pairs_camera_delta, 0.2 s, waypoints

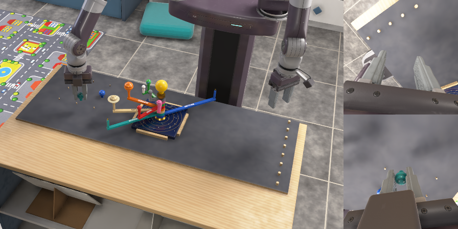R -341 -71 1663, -5 75 66, -99 2 -10, 23. L 373 -47 1545, -4 75 66, -86 31 -40, 54. Base. Camera 1156, 5 -74 -67

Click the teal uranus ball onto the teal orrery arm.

R: position x=+31 y=+11 z=-44 rotation rx=+0.3 ry=+0.0 rz=-0.7 grip=-22 | L: position x=+0 y=+0 z=+0 rotation rx=+0.0 ry=-0.1 rz=+0.1 | base forward=+0 left=+0 turn_left=+0.0
